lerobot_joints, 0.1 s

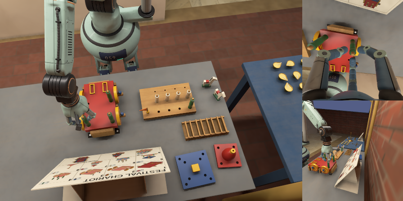R joints 15 23 99 2 50 94, 469 -130 158, -1 -1 -100, -34 -94 1, 29, tips 0 -22 146, 19 11 146, -19 11 146. Torso joints 261. Base. Camera 854 90 968, -45 7 -89, 16 99 -1
{"j1.pos": 14.9, "j2.pos": 23.4, "j3.pos": 98.5, "j4.pos": 2.1, "j5.pos": 50.4, "j6.pos": 93.9, "grip.pos": 20, "thumb_x.pos": 0.0, "thumb_y.pos": -22.4, "thumb_z.pos": 146.2, "index_x.pos": 19.3, "index_y.pos": 11.5, "index_z.pos": 146.2, "middle_x.pos": -19.3, "middle_y.pos": 11.3, "middle_z.pos": 146.1, "t1.pos": 260.8, "forward.pos": 0.0, "left.pos": 0.0, "turn_left.pos": 0.0}

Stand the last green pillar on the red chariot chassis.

{"j1.pos": 14.3, "j2.pos": 20.0, "j3.pos": 96.7, "j4.pos": 1.8, "j5.pos": 55.7, "j6.pos": 94.8, "grip.pos": 20, "thumb_x.pos": 0.0, "thumb_y.pos": -22.1, "thumb_z.pos": 146.4, "index_x.pos": 19.7, "index_y.pos": 11.9, "index_z.pos": 146.1, "middle_x.pos": -18.6, "middle_y.pos": 10.8, "middle_z.pos": 145.9, "t1.pos": 260.8, "forward.pos": -0.1, "left.pos": 0.0, "turn_left.pos": 0.0}
